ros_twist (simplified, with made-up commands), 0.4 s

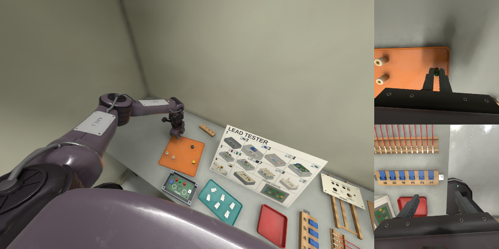R 134 -447 162, 0 0 -100, -99 12 0, 80. L 554 248 42, 0 0 -100, 99 -11 0, 11. Base. Head 20 50. Camera 126 25 756, 60 22 -77, 34 -94 0

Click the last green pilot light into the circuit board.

right_twist: {linear: {x: 0.000, y: 0.000, z: 0.000}, angular: {x: 0.00, y: 0.00, z: 0.00}}
right_gripper: {position: 0.080}
left_twist: {linear: {x: -0.058, y: -0.036, z: 0.135}, angular: {x: 0.00, y: 0.00, z: 0.00}}
left_gripper: {position: 0.007}
cmd_vel: {linear: {x: 0.000, y: 0.000}, angular: {z: 0.000}}
head: {pan: 0.00, tilt: 0.00}
